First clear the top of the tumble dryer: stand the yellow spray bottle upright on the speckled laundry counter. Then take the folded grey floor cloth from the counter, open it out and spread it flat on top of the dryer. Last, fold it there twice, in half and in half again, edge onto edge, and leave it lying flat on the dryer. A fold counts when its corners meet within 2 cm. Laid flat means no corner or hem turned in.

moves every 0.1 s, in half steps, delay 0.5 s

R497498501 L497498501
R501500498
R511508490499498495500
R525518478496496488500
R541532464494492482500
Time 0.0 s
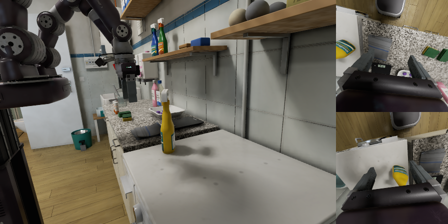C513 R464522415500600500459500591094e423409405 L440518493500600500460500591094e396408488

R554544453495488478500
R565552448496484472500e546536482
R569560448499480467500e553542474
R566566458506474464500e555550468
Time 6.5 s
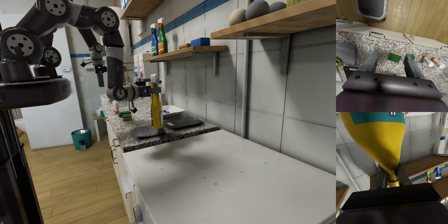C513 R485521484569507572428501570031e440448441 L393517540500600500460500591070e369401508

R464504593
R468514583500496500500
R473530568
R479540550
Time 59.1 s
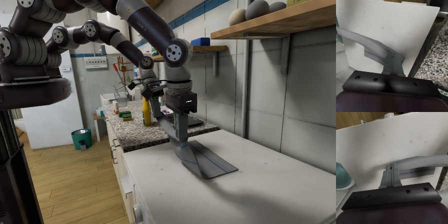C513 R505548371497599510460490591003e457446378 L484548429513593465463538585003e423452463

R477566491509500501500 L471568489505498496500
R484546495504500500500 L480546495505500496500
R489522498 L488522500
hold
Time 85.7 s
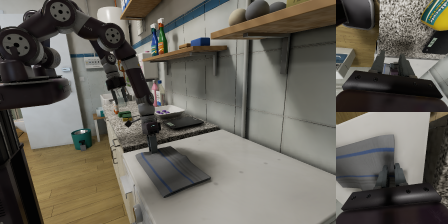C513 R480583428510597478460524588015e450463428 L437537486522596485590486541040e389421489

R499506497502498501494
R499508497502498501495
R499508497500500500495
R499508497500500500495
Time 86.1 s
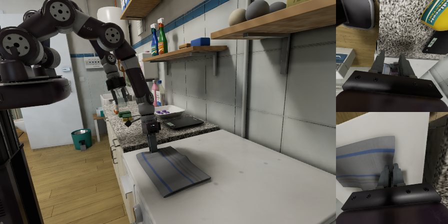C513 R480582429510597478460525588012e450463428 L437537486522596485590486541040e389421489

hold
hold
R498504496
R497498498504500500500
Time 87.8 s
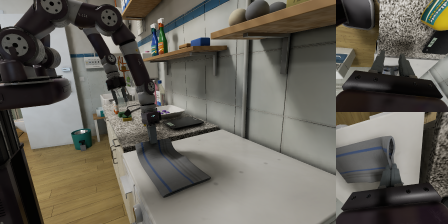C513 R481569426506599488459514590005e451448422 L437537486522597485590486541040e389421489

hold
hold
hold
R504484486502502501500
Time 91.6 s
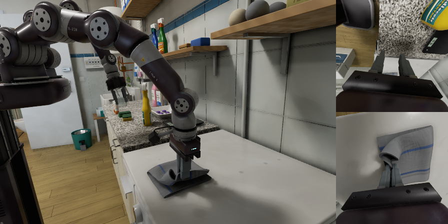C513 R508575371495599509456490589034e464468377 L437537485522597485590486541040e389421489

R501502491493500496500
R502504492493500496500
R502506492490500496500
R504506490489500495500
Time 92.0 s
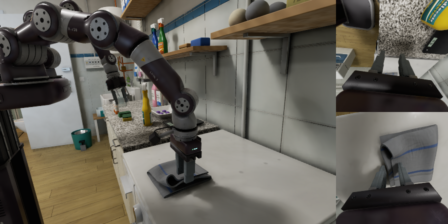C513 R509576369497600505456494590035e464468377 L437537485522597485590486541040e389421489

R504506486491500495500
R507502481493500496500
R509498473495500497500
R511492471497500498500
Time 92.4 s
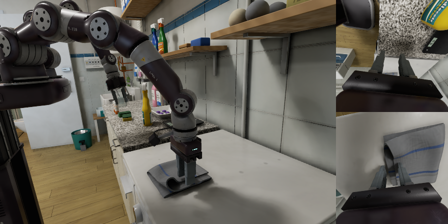C513 R510577367499600500456500590035e464469378 L437537485522597485590486541040e389421489

R507470476500500500500
R502444485502500501536
R486422489503500502500
R469408490505500503500
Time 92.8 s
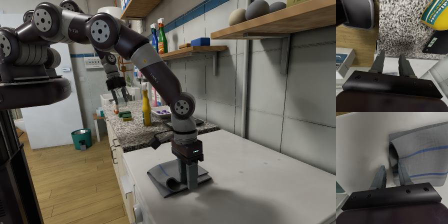C513 R512578363502600495456506590035e464471377 L437537485522597485590486541040e389421489

R455402489
R447404487503500502500
R446410488
R449416488503500502500
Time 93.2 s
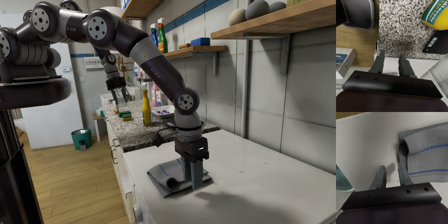C513 R514570359502600495456505590058e463463375 L437537485522597485590486541040e389421489

R459434491502500504500
R471454494
R485476498
R495490501502500501500
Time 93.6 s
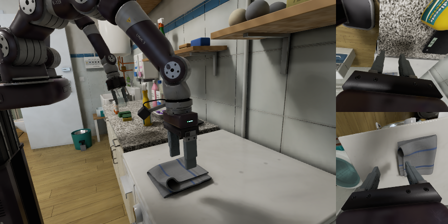C513 R504550356501600498456502590071e455442373 L437537485521597485590486541040e389421489

hold
hold
hold
hold
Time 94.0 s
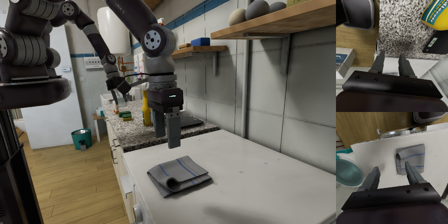C513 R497538354500600499456501590071e450433373 L437537485522597485590486541040e389421489

R496498502
R496498502
hold
hold
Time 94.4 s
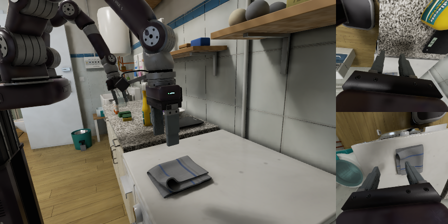C513 R497538354500600500456500590071e450432372 L437537485522597485590486541040e389421489

R506514513500500500476
R517534527502502501500
R528554538
R537566546503500499500
R539572552504500500500
R538572553
R538572553503502499500
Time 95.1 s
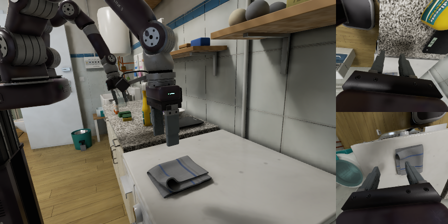C513 R498540356499600500456500590071e452436373 L437537485522597485590486541040e389421489

R537572551504502498500
R531568542504500498500
R524560533
R515548521501500498500
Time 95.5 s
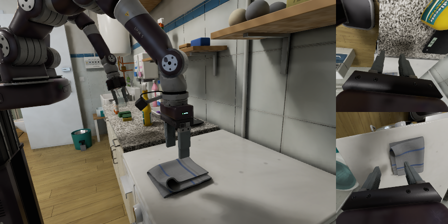C513 R507557367497600502457497590047e460451378 L437537485522597485590486541040e389421489

R509538512
R503530507
R499522502
R497510501
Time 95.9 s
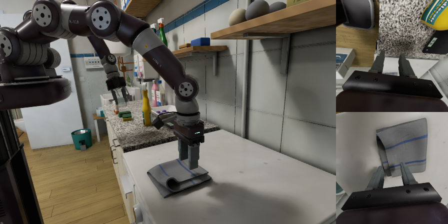C513 R515572377497600504457495590047e465468383 L437537485522597485590486541040e389421489

R497502501
hold
hold
hold
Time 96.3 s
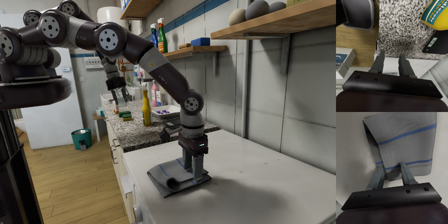C513 R516579378497600505457495590047e466476383 L437537485522597485590486541040e389421489

hold
hold
R498498499
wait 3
R497500501500500500490
R497500501500500500490
R497498501500500500490
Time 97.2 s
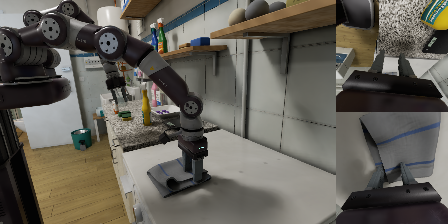C513 R516580378498600505457495590047e466476383 L437537485522597485590486541040e389421489

R497498501500500500490
R497500501500500500490
R497500501498500499490
R496500502498500499490
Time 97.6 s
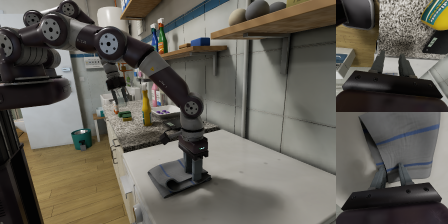C513 R516580378498600505457494590037e466477383 L437537485522597485590486541040e389421489

R496500502500500500491
R497498501500500500493
R497500501500500500495
hold
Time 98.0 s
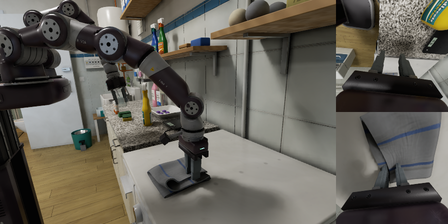C513 R516580378498600505457495590018e466477383 L437537485522597485590486541040e389421489

R498504499
R498504499
hold
hold
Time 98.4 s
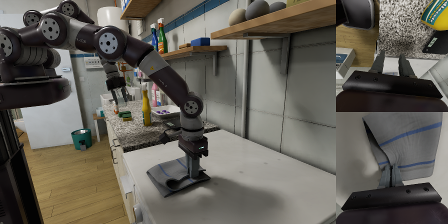C513 R516579378498600505457495590006e466476383 L437537486522596485590486541040e389421489

R498496499
R498488499
R499480495500500500490
R501476491
R505480484
R506490483
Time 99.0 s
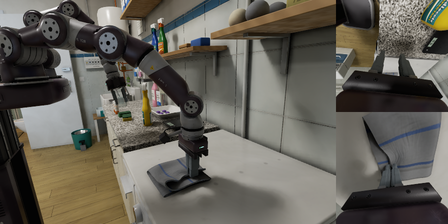C513 R516579378498600505457495590005e466476383 L437537486522596485590486541040e389421489

R505502484
R504510486
R501508491498500499500
hold
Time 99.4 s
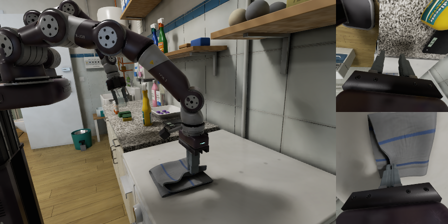C513 R517575376498600505457494590003e466473382 L437537485522597485590486541040e389421489

hold
hold
R500498496500502500531
R506498490
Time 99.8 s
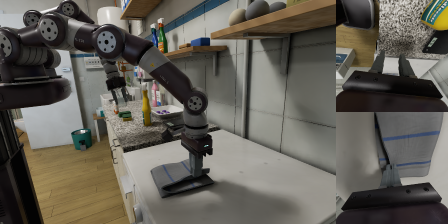C513 R518577373497600505457495590003e466476381 L437537485522597485590486541040e389421489

R507498488498502499500
R507498488498504499500
R508498491497506498500
R508498495495506497500
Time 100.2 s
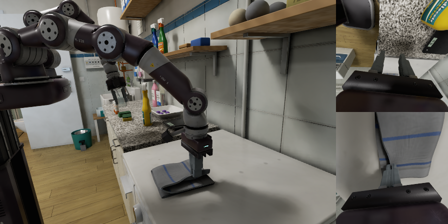C513 R518576373498600504458495590011e466477380 L437537486522597485590486541040e389421489

R507498500495506497500
R506500501495506497500
R505500499495506497500
R505500499494508499500
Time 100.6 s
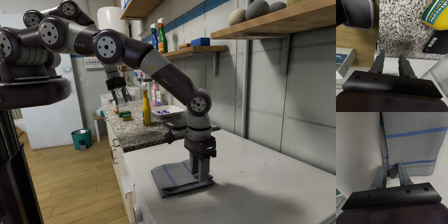C513 R521577370498600503460497592034e466480380 L437537485522597485590486541040e389421489

R508502495494508499500
R507506493497506498500
R506506490497504498500
R508502486
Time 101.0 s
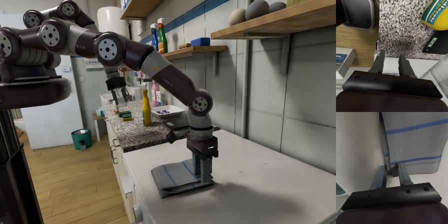C513 R523577369500600499465501594034e466481381 L437537485522597485590486541040e389421489

R506492487
R501478487
R498456487500498500500e504450490
R489438487502496501536e508426486 Le500500500
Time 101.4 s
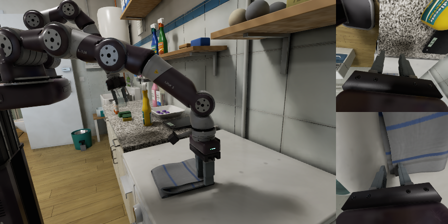C513 R525579367501600496469505595034e466485381 L437537485522597485590486541040e389421489

R479424478504498500500
R463420468503498502500
R452418459503498502500
R449416457
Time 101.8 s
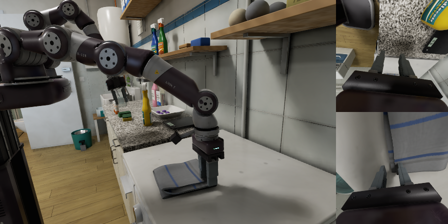C513 R526574365501600496469505595034e466482379 L437537485522597485590486541040e389421489

R449418457
R452424459502498504500
R460440469
R473458479
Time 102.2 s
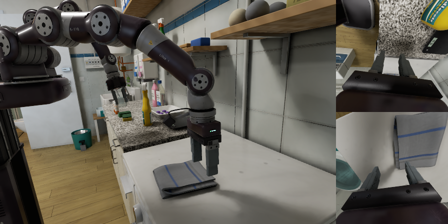C513 R518556357501600498467502594070e464460374 L437537485521597485590486540040e389421489

R485478491502500501500
hold
R497498501
hold
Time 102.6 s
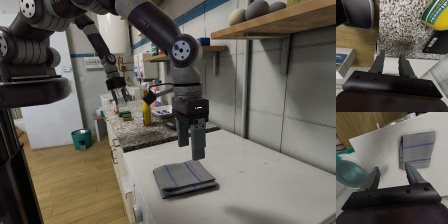C513 R510543349500600500466500594070e458444369 L437537485522597485590486541040e389421489

hold
hold
hold
hold
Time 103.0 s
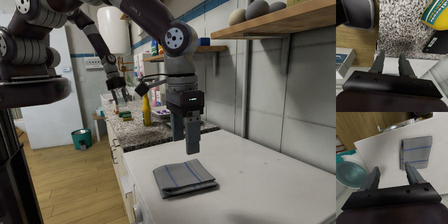C513 R509540348500600500466500594070e457442369 L437537485522597485590486541040e389421489

hold
hold
hold
hold
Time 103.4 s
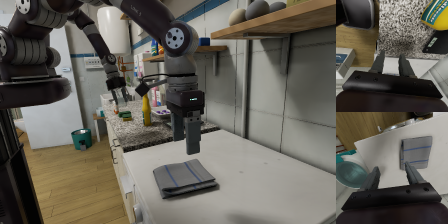C513 R509540348500600500466500594070e457442369 L437537485522597485590486541040e389421489

hold
hold
hold
hold
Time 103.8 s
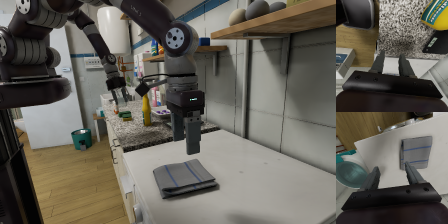C513 R509540348500600500466500594070e457442369 L437537485522597485590486541040e389421489

done
